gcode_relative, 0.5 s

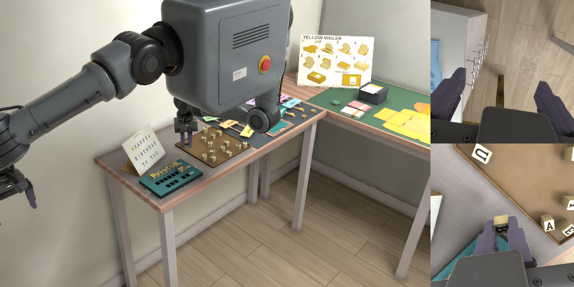R 403 -196 70, 0 -1 -100, -59 -81 0, 18. L 337 526 185, 0 0 -100, 0 -100 0, 94. Base. Camera -710 743 977, 60 -60 -53, -71 -71 0

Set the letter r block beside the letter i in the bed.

T1 G91 G1 X-60.9 Y104.3 Z-4.2 A0.3 B0.1 C-46.3 S0.1
